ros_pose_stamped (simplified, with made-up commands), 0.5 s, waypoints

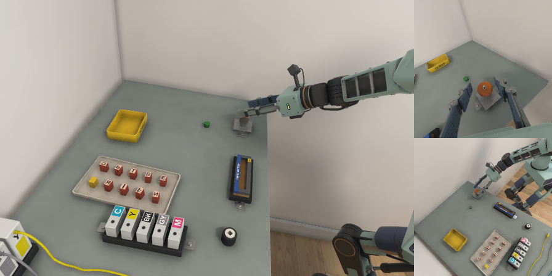R 614 71 882, 82 10 -56, 12 -99 0, 62. Base. Camera 254 765 1364, 46 -63 -63, -75 -65 10
pose: {position: {x: 0.6135, y: 0.0714, z: 0.8823}, orientation: {x: -0.881, y: -0.055, z: -0.468, w: 0.028}}
gripper: {position: 0.0623}
base: {forward: 0.0000, left: 0.0000, turn_left: 0.000}

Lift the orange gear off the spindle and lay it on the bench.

pose: {position: {x: 0.6137, y: 0.0717, z: 0.8782}, orientation: {x: -0.882, y: -0.054, z: -0.468, w: 0.027}}
gripper: {position: 0.0223}
base: {forward: 0.0001, left: 0.0000, turn_left: 0.000}
